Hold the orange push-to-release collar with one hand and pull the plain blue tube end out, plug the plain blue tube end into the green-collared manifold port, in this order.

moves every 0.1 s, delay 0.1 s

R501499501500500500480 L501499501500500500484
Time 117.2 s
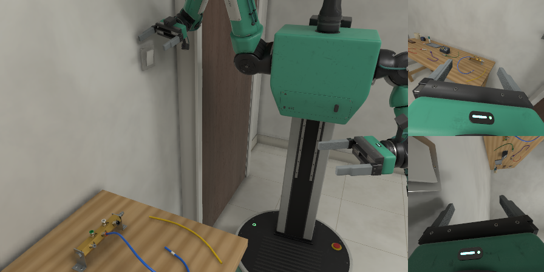C528 R452561544440529425580514441110e514484523 L572601418400507498498505600110e677662463

R501493497500500502500 L499496499501502499500
R501484491500500504467 L496491497503505498468
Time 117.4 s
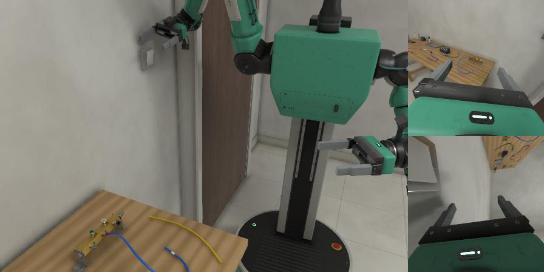C528 R452560544440528425579515441090e515484522 L572601418400508499499505600094e677661462

R501474481501499507500 L493487494506508496500
R501466472501499509480 L491484492509511495484
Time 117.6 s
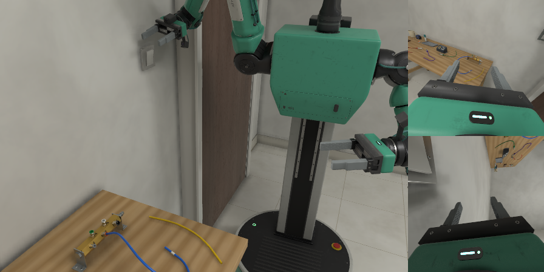C528 R452555540439526425579519442069e521484517 L570598417401511505505500600078e675658456

R501463463501498512500 L489482491511514494500
R501465456502496515480 L489482493511515493485
